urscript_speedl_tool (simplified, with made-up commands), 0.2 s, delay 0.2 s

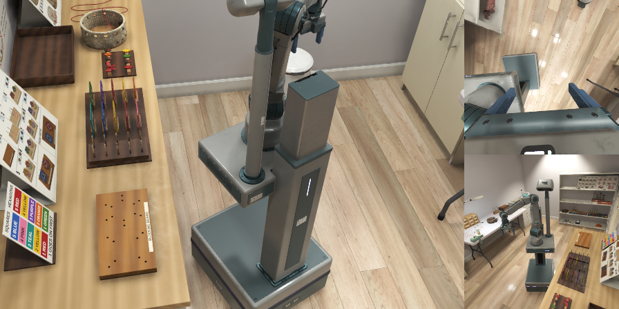R 323 1184 1748, 0 100 0, 82 0 57, 110. Base. Camera 1458, 3 71 70, 100 -4 0

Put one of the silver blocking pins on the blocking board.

speedl(in_tool([-0.001, -0.001, 0.087, 0.00, 0.00, 0.00]), a=5)
rq_move(0)
set_base([0.000, 0.000, 0.00])
